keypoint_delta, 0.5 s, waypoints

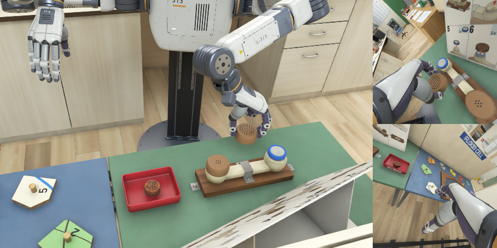R -297 477 759, 0 100 0, -1 0 -100, 96, tips 15 -12 123, 21 106 124, 4 106 125, -13 107 122, -28 104 102. L 183 581 645, 0 100 0, -100 0 -10, 49, tips 15 -15 124, 24 -78 125, 5 -79 125, -10 -41 57, -22 -41 52. Camera 701, 3 66 75, 100 -5 0

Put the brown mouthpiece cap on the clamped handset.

R500500500499500500499500500 L582506474520500482480500517t504458487i497523495m500523493r500498499l500500499
